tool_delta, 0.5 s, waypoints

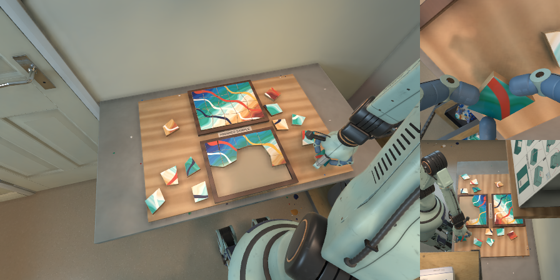R 384 623 271, 1 100 0, 77 -1 64, 38, tips 0 -20 130, 28 13 133, -27 13 134. Base. Camera 685, 0 87 49, 100 0 0

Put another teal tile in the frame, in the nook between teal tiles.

R566443497500500392485i492499497m508499497
